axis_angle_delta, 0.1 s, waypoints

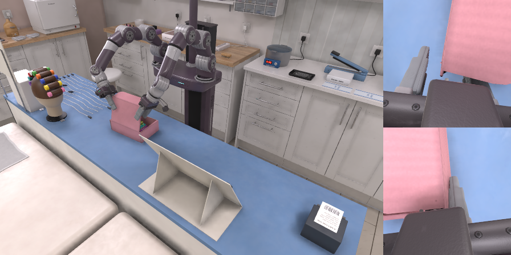R 572 -57 153, 11 68 -73, 95 14 27, 9. L 550 124 155, 32 -42 -85, -95 -10 -30, 50. Base. Camera 1285 1012 860, -66 -50 -57, -61 79 2

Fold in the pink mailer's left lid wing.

right position: -0.1 0.1 0.0; rotation: -0.58 -0.47 -0.67 0.7; gripper: 0.0
left position: 0.4 -0.5 0.1; rotation: -0.94 -0.26 -0.22 1.0; gripper: 5.0
base: 0.0 0.0 0.0
